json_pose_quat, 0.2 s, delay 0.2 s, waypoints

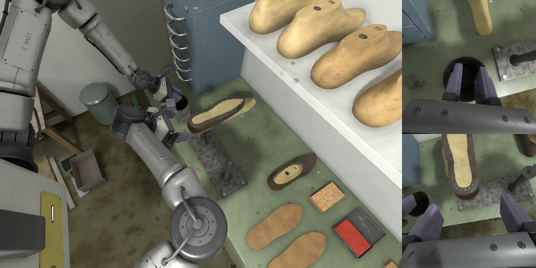R 435 226 1095, 75 8 -65, 11 -99 0, 94. L 481 428 1000, 67 -13 -73, -19 -98 0, 24. Base. Camera 398 -128 1645, 15 46 -87, 93 -36 -3
{"right": {"position": [0.435, 0.226, 1.095], "rotation": [0.021, -0.907, -0.051, -0.417], "gripper": 0.094}, "left": {"position": [0.481, 0.428, 1.000], "rotation": [0.035, 0.926, -0.090, 0.366], "gripper": 0.024}, "base": [0.000, 0.000, 0.000]}

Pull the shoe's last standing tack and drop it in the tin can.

{"right": {"position": [0.434, 0.227, 1.095], "rotation": [0.021, -0.907, -0.054, -0.417]}, "left": {"position": [0.452, 0.434, 1.041], "rotation": [0.035, 0.926, -0.090, 0.365], "gripper": 0.074}}
